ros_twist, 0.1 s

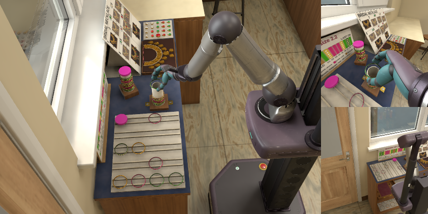R 509 -253 150, 57 6 -82, 21 -97 7, 56, tips 15 11 124, 23 81 126, 7 84 126, -10 41 62, -21 39 56. Base. Camera 451 798 1297, 3 -62 -78, -100 3 -6

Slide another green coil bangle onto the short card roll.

twist: {linear: {x: 0.000, y: 0.001, z: -0.061}, angular: {x: 0.00, y: 0.00, z: 0.00}}
gripper: {position: 0.041}
thumb: {thumb_x: 0.000, thumb_y: 0.000, thumb_z: 0.000}
index: {index_x: 0.000, index_y: 0.000, index_z: 0.000}
middle: {middle_x: 0.000, middle_y: 0.000, middle_z: 0.000}
ring: {ring_x: 0.000, ring_y: 0.000, ring_z: 0.000}
little: {little_x: 0.000, little_y: 0.000, little_z: 0.000}
cmd_vel: {linear: {x: 0.000, y: 0.000}, angular: {z: 0.00}}
